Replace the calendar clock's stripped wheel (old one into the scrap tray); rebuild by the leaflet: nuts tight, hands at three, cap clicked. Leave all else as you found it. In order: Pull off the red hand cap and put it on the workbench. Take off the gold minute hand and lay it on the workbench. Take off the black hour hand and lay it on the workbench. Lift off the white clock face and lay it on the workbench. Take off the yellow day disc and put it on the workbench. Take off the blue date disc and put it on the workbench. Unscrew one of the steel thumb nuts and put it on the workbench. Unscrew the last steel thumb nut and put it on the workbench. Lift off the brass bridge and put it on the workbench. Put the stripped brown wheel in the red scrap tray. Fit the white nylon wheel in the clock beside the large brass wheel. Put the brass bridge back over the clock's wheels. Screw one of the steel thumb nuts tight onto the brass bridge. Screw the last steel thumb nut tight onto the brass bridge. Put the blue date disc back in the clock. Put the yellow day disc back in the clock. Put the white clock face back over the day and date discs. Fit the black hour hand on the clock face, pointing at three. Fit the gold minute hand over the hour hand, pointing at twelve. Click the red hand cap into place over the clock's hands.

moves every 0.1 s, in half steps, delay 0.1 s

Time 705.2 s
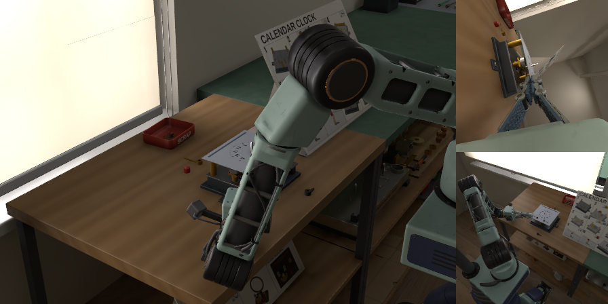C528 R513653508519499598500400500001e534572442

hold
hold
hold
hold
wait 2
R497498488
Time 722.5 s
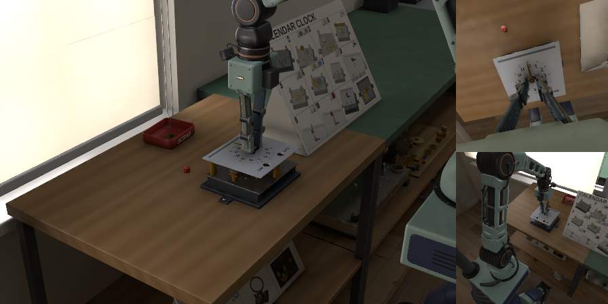C528 R512645532500600500557500582027e575526495

hold
hold
R500486500
R498472500
R494460501
R484458504
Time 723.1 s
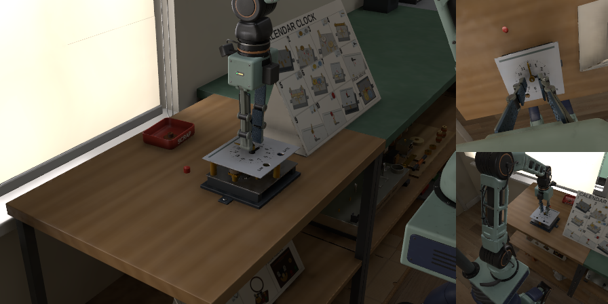C528 R512642532500600500557500582030e576525494

R460472514
R433490522
R408500530500502500500
R393500534
R397500533
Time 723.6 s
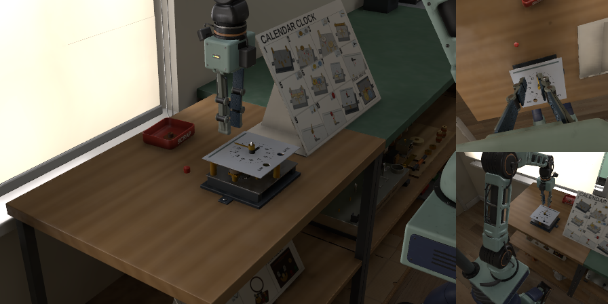C528 R498636537500600499557500582030e568530497

R412504529
R439516521502502501500
R462534511e464532504
R482552504
R494564501
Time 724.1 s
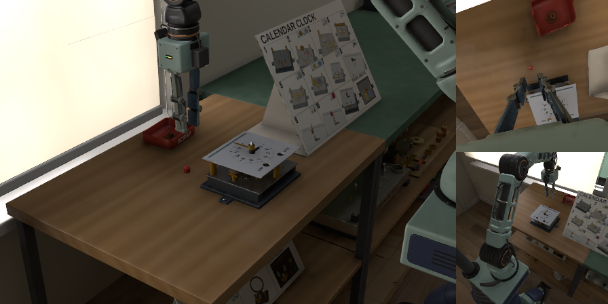C528 R477640543501600500558500581030e551544503

R500568502
R500564502
R502552500
R502534500
R500516500
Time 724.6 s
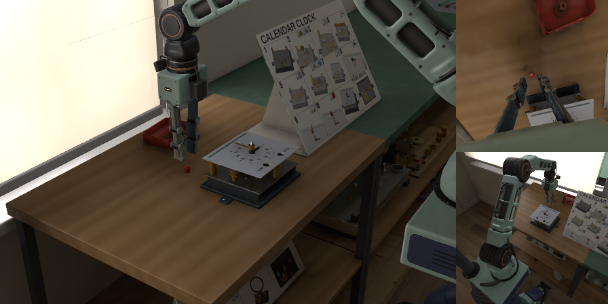C528 R477657543500600500558500581030e547549505

hold
hold
hold
hold
R500512500498500500500
R500526500
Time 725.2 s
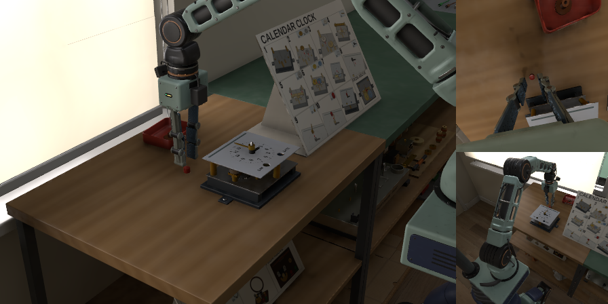C528 R477659543500600500558500581030e546549505

R500532500
R500528500500500500470
R500516500
R502506500
hold
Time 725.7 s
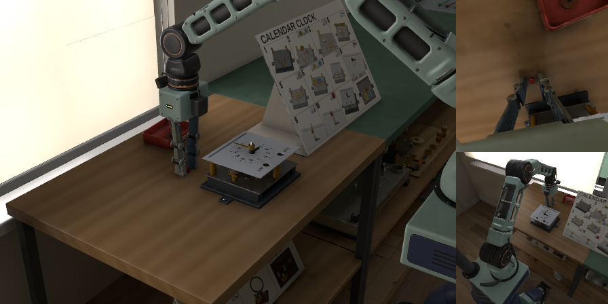C528 R477665543500600499558500581024e545552507

hold
hold
hold
hold
R500490500
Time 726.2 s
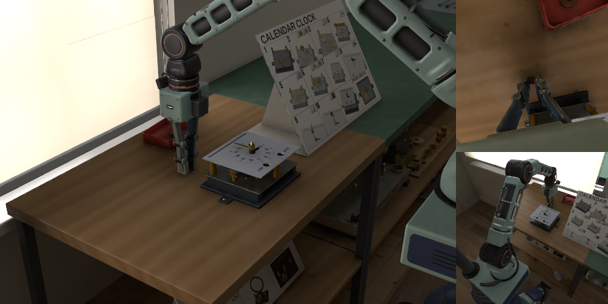C528 R477665543500600499558500581014e545552507

R500476500
R500454500
R500432500
R506410499
R517404494
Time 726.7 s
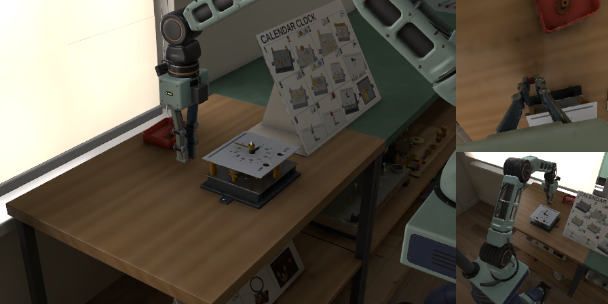C528 R477656543500600500558501581014e548548505

R538416489
R561438481
R586466473
R601486468
R601500468
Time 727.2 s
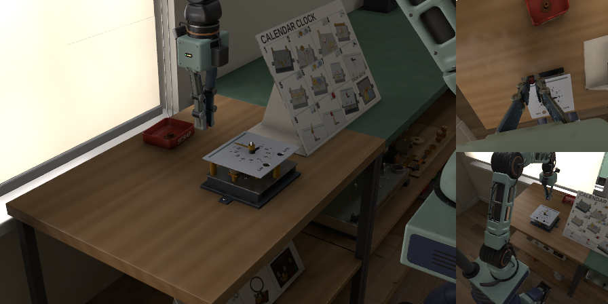C528 R490636539499600500558501581014e562534499

R592506470
R569512478
R544514485
R521516493
R506512499
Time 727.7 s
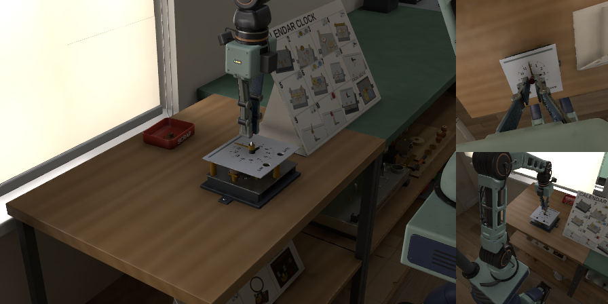C528 R512638532499600500558501581014e578524493

hold
hold
hold
R500506498
R500512498
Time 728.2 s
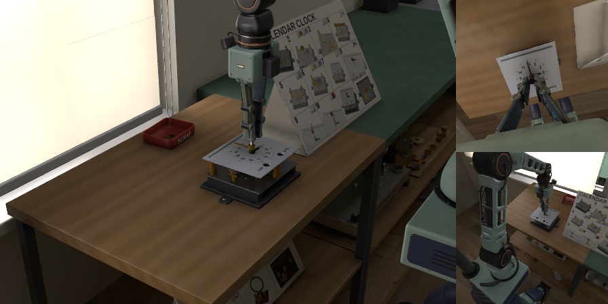C528 R512640532500600500558500581014e577525493

R500514500
R500510500
R500506500
hold
hold
